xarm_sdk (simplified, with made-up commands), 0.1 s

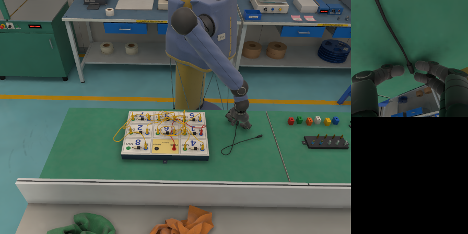R 598 -406 8, -16 38 -91, -99 -9 14, 22, tips 0 -23 159, 15 22 160, -15 22 160. Base. Camera 1166 -1550 1194, -50 53 -68, 71 70 2
arm.set_servo_cartesian([597.7, -405.6, 7.9, 171.3, 23.2, -88.2])
arm.set_gripper_position(123)
arm.move_thumb(0.0, -22.8, 158.5)
arm.move_index(15.2, 21.7, 159.7)
arm.move_middle(-15.2, 21.9, 160.3)
base.move(0.0, 0.0, 0.0)

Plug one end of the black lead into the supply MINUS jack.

arm.set_servo_cartesian([597.6, -405.3, 7.3, 171.3, 23.3, -88.2])
arm.set_gripper_position(76)
arm.move_thumb(0.0, -18.8, 158.5)
arm.move_index(15.2, 16.7, 159.7)
arm.move_middle(-15.2, 16.9, 160.3)
